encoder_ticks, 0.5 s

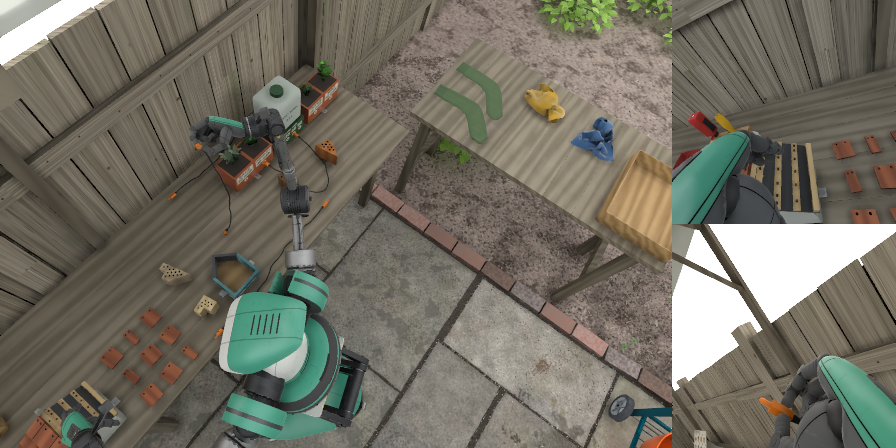R joints 148 60 -48 62 -71 81 -122, 441 -358 667, 31 93 -20, 93 -24 29, 1, tips 18 35 106, 19 58 108, 6 45 63, -10 43 56, -22 42 51. L joints 112 75 -47 102 95 -98 33, 490 336 307, -1 -23 -97, -100 1 1, 96, tips 15 12 123, 21 -106 124, 4 -106 125, -13 -107 122, -28 -104 102. Torso joints 125. Base. Camera -45 193 1678, 6 -42 -91, -95 -31 8
3727,2736,1497,2756,1240,2972,659,1,18,35,106,19,58,108,6,45,63,-10,43,56,-22,42,51,3318,2904,1512,3214,3125,930,2427,96,15,12,123,21,-106,124,4,-106,125,-13,-107,122,-28,-104,102,125,0,0,2048

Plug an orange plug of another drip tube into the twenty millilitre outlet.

3728,2735,1497,2755,1239,2973,659,0,21,60,90,26,29,81,6,44,64,-11,42,56,-22,42,51,3318,2904,1512,3214,3125,930,2427,96,15,12,123,21,-106,124,4,-106,125,-13,-107,122,-28,-104,102,125,0,0,2048
